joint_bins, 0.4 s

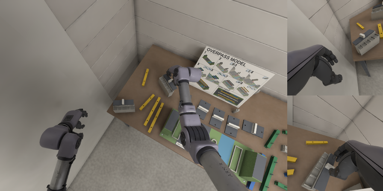R joints 32 -4 59 14 -58 -30, 643 -186 154, 0 0 -100, 89 45 0, 30, tips 15 25 124, 23 70 125, 5 70 125, -11 40 66, -27 37 59. L joints -25 20 128 10 -64 14, 350 331 207, 0 0 -100, -100 0 0, 40, tips 15 -19 124, 23 -74 125, 5 -74 125, -11 -40 66, -27 -37 59. Torso joints 698. Base. Head 0 69. Camera 216 0 935, 36 0 -93, 0 -100 0

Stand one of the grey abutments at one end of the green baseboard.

129 128 127 128 128 128 80 128 128 128 128 128 128 128 128 128 128 128 128 128 128 128 128 128 128 128 128 128 107 128 128 128 128 128 128 128 128 128 128 128 128 128 128 128 128 128 128 128 128 128
